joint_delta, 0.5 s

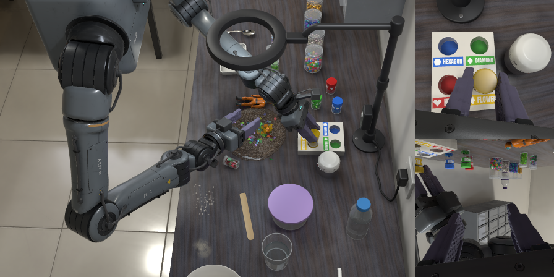R joints -9 36 -55 105 5 5 4, 329 8 146, 59 78 -23, -81 56 -17, 59. L joints 15 11 -51 83 8 -56 -145, 519 18 75, 56 -11 -82, -20 -98 0, 31. Torso joints 528. Base. Camera 421 -1015 1498, -12 57 -81, 99 10 -8

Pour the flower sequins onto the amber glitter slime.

L503494492464502529507515
